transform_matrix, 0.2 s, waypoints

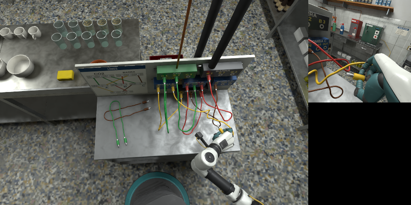R 287 -481 1059, 40 -42 -81, -8 -90 42, 3, tips 16 34 106, 18 58 109, 6 46 62, -11 44 55, -22 42 51. Base. Camera 236 -88 2003, 33 -14 -93, -41 -91 -1
matrix: 0.911 -0.082 0.405 0.287 0.104 -0.903 -0.417 -0.481 0.400 0.422 -0.814 1.059; gripper: 0.003; thumb: 0.016 0.034 0.106; index: 0.018 0.058 0.109; middle: 0.006 0.046 0.062; ring: -0.011 0.044 0.055; little: -0.022 0.042 0.051
base: 0.000 0.000 0.000

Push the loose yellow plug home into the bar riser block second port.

matrix: 0.890 -0.173 0.423 0.338 0.004 -0.923 -0.386 -0.509 0.457 0.345 -0.820 1.093; gripper: 0.000; thumb: 0.020 0.053 0.096; index: 0.022 0.039 0.096; middle: 0.006 0.046 0.063; little: -0.022 0.042 0.050
